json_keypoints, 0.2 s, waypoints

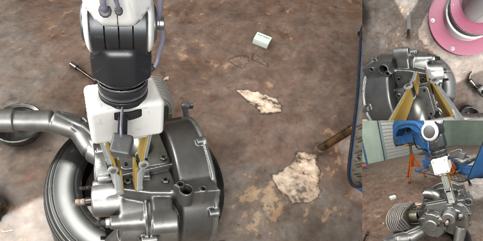R 312 -259 326, -20 -4 -98, -23 97 1, 18. Camera 24 -275 871, 60 -11 -79, -4 -99 10
{"arm": {"points": [336.1, -254.9, 442.9, 316.2, -277.8, 325.3, 307.3, -240.8, 325.7]}}

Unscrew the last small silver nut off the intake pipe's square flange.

{"arm": {"points": [339.7, -254.6, 455.7, 318.5, -278.7, 338.6, 310.9, -241.4, 338.4]}}
